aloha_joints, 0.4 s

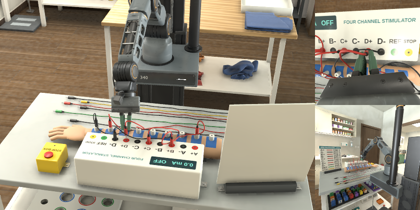R joints 6 43 81 14 27 -23, 691 -44 168, 51 6 -86, 10 -99 -1, 10. Torso joints 518. Base. Camera 1871 183 1035, -83 -8 -54, -10 99 0
[0.103, 0.746, 1.416, 0.246, 0.465, -0.396, 0.11, 0.518, 0.000, 0.000, 0.000]

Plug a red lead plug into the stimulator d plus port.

[0.103, 0.758, 1.419, 0.254, 0.451, -0.404, 0.00, 0.518, 0.000, 0.000, 0.000]
